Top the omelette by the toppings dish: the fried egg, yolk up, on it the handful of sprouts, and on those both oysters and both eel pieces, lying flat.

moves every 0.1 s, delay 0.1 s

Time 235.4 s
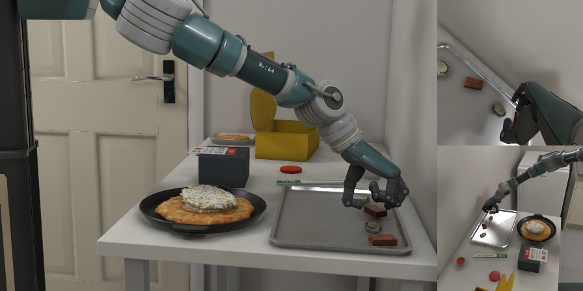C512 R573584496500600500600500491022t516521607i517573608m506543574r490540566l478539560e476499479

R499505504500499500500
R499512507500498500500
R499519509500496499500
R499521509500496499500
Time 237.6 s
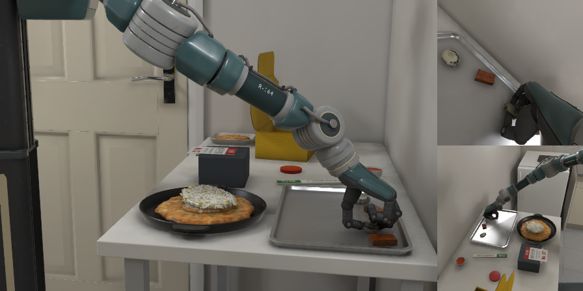C512 R573595499501600500600499496012t517527606i517565607m506543574r490540566l478539560e478505485

R498500501
Ri500498500m500500497r500500497
Rt500501500i500498500m500500497r500501498l500501498
Ri500498500r500501498
Rt500501500i500498500
R498499501t500502500i500498500m500500499
R498497501
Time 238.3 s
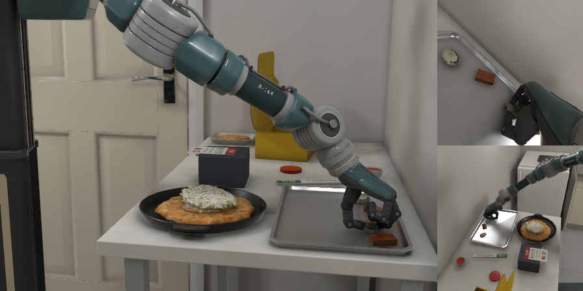C512 R573595499501600500600500496009t517529606i518563607m506544569r490541561l479540555e478505485

R498494501t500501500
R499487501m500500501r500500501l500500501
R498479502m500500502
R496469502r500500502
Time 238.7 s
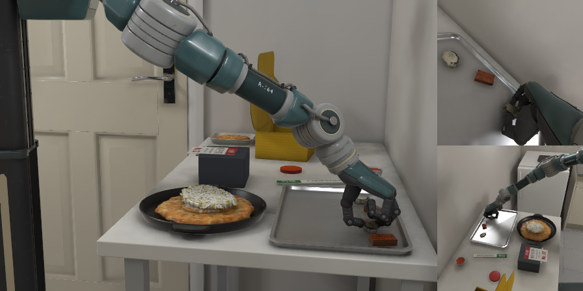C512 R573593499500600500600500496008t517530606i518563607m507544568r490541561l479540556e477504483

R490462504i500499500m500500502l501499501
R473467509500502500500m500500502l501499501
R454478516500503500500r500499501l501499501e473486471
R441490520500503501500l500500501
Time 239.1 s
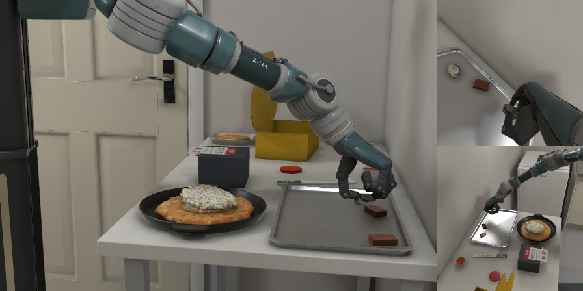C512 R568580500501600500600499495008t517530606i518563608m507543571r490541563l479539557e472498474

R437497521500503501500m500500501r500500501
R436501522500504501500l500500501
R437501522500504500500
R437501522500504500500
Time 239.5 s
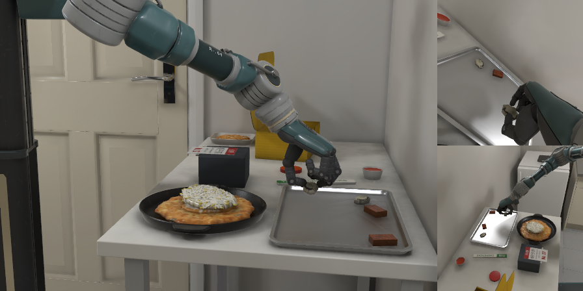C512 R544577508500600499600499490008t517530606i518563608m507543572r490541564l479539558e459495464

R437500521501503501500m500500501e478495489
R438500521501503501500e482495491
R438500521500504500500e484498493
R438501521
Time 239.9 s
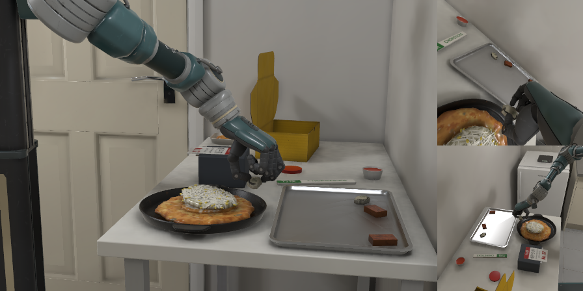C512 R518577517501600500599499485008t517530606i518563608m507543573r490541564l479539558e449493460

R442502520500503501500
R453511516500502501500
R467519512
R482522507
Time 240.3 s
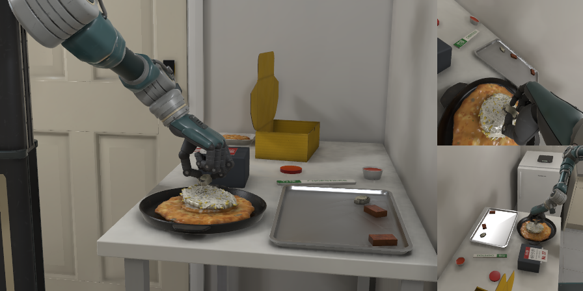C512 R495579525501600500598499481008t517530606i518563608m507543573r490541564l479539558e443496459

R494518503
R499511501
hold
Rr500500501
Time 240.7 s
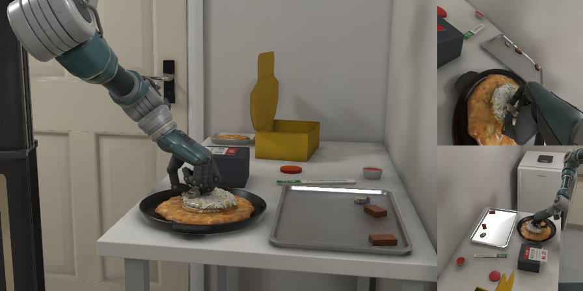C512 R491586526500600500598500481008t517530606i518563608m507543573r490541564l479539558e442501461

hold
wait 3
R500500500
hold
hold
